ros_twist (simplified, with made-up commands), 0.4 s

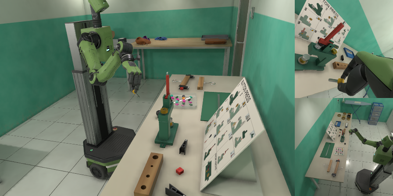R 611 -490 213, 1 -31 -95, 84 -52 18, 4, tips 16 33 124, 16 58 125, 7 45 63, -10 43 56. Base. Camera 1089 -1273 574, -42 81 -41, 90 44 -6

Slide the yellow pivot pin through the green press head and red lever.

twist: {linear: {x: 0.035, y: 0.007, z: -0.011}, angular: {x: 0.40, y: -0.32, z: -0.48}}
gripper: {position: 0.000}
thumb: {thumb_x: 0.000, thumb_y: 0.000, thumb_z: 0.000}
index: {index_x: 0.000, index_y: 0.000, index_z: 0.000}
middle: {middle_x: 0.000, middle_y: 0.000, middle_z: 0.000}
ring: {ring_x: 0.000, ring_y: 0.000, ring_z: 0.000}
cmd_vel: {linear: {x: 0.000, y: 0.000}, angular: {z: 0.000}}
